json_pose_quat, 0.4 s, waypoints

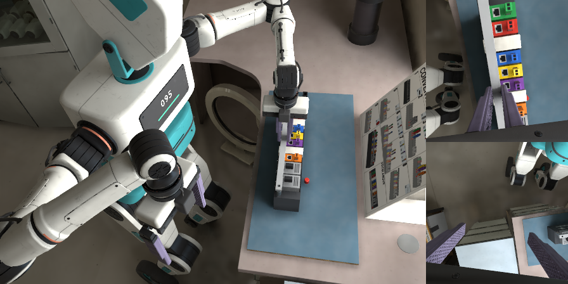R 360 -275 412, 0 0 -100, 0 100 0, 128. L 379 230 140, 0 0 -100, 95 31 0, 17. Base. Camera 658 -513 1138, -38 50 -78, 87 48 -11
{"right": {"position": [0.360, -0.275, 0.412], "rotation": [0.000, 0.000, 1.000, 0.000], "gripper": 0.128}, "left": {"position": [0.379, 0.230, 0.140], "rotation": [0.000, 0.589, 0.808, 0.001], "gripper": 0.017}, "base": [0.000, 0.000, 0.000]}

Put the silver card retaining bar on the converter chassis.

{"left": {"position": [0.379, 0.229, 0.129], "rotation": [0.001, 0.588, 0.809, 0.001], "gripper": 0.007}}
